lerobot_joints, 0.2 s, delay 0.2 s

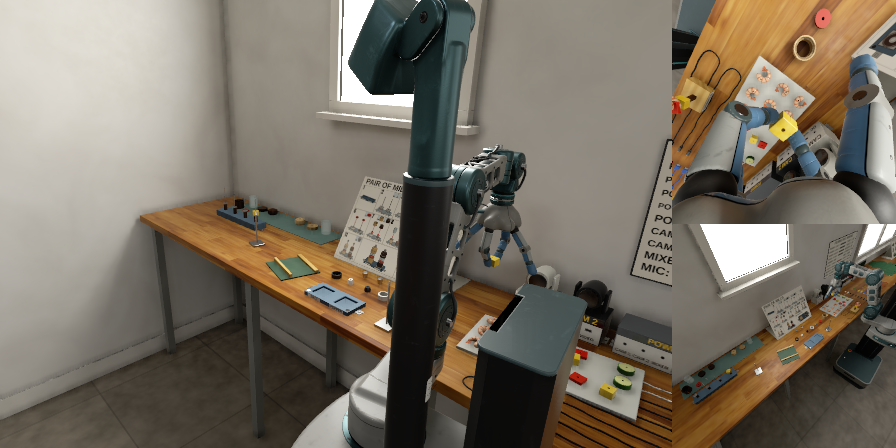R joints 83 9 14 81 2 85 6, 65 -553 1096, 0 -1 -100, -17 -98 1, 24, tips 0 -23 157, 109 0 150, 0 20 157, -107 0 150. Torso joints 589. Base. Camera -248 562 1558, 58 -75 -33, -79 -62 2
{"j1.pos": 82.8, "j2.pos": 9.1, "j3.pos": 14.1, "j4.pos": 80.8, "j5.pos": 1.8, "j6.pos": 84.7, "j7.pos": 6.2, "grip.pos": 15, "thumb_x.pos": 0.0, "thumb_y.pos": -23.0, "thumb_z.pos": 157.3, "index_x.pos": 108.6, "index_y.pos": 0.0, "index_z.pos": 150.2, "middle_x.pos": 0.0, "middle_y.pos": 19.8, "middle_z.pos": 157.1, "ring_x.pos": -107.4, "ring_y.pos": 0.0, "ring_z.pos": 150.4, "t1.pos": 588.9, "forward.pos": 0.0, "left.pos": 0.0, "turn_left.pos": 0.0}

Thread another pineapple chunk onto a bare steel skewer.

{"j1.pos": 82.4, "j2.pos": 9.4, "j3.pos": 14.2, "j4.pos": 80.1, "j5.pos": 0.2, "j6.pos": 85.5, "j7.pos": 8.1, "grip.pos": 6, "thumb_x.pos": 0.0, "thumb_y.pos": -19.2, "thumb_z.pos": 155.4, "index_x.pos": 108.2, "index_y.pos": 0.0, "index_z.pos": 150.4, "middle_x.pos": 0.0, "middle_y.pos": 13.6, "middle_z.pos": 154.6, "ring_x.pos": -107.1, "ring_y.pos": 0.0, "ring_z.pos": 150.6, "t1.pos": 588.9, "forward.pos": -0.1, "left.pos": 0.0, "turn_left.pos": 0.0}
